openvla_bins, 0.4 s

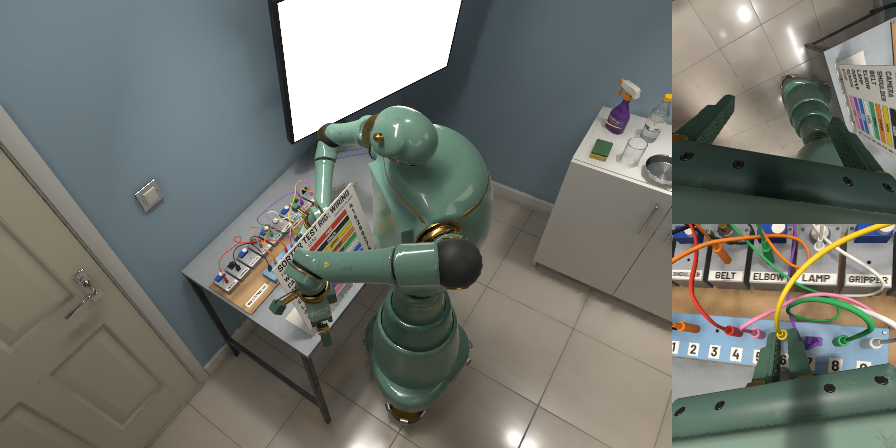R -144 51 1831, -46 41 79, 33 -75 57, 11. L -36 221 1109, 10 63 77, -27 -73 63, 110. Base. Camera 1487, -10 -63 -77

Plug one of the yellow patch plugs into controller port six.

128 128 128 128 128 128 0 128 128 128 128 128 128 255 128 128 128
